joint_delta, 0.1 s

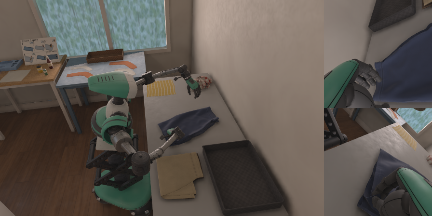R joints 117 69 -109 119 -52 58 116, 412 -141 37, -2 8 -100, -17 98 8, 0, tips 17 46 121, 20 60 126, 4 57 125, -13 51 122, -28 54 110. L joints 99 43 -60 81 89 -78 -21, 640 173 179, 7 6 -100, -57 82 1, 45, tips 15 -17 125, 21 -77 126, 4 -77 125, -13 -77 122, -28 -80 110. Torso joints 148. Base. Camera 292 -1187 1173, 6 78 -62, 99 -12 -6

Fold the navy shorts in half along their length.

R495501498500497496496500t501512495i500486495m500494498r500502500l500501500 L500500500500500500500501t500500500i500500500m500500500r500500500l500500500 B500500500
